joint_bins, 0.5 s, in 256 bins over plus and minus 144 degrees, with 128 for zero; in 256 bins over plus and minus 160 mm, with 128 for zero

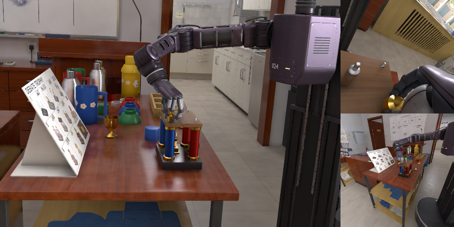R joints 83 31 -95 75 124 -74 -86, 489 -62 932, 1 0 -100, -54 84 0, 18, tips 13 23 104, 20 53 105, 5 53 106, -8 36 47, -18 35 43. Torso joints 683. Base. Camera 1051 1065 1245, -43 -87 -23, -90 43 5

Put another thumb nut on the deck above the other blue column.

132 137 122 145 118 153 166 9 128 128 128 128 128 128 128 128 128 128 128 128 128 128 128 126 128 128 128
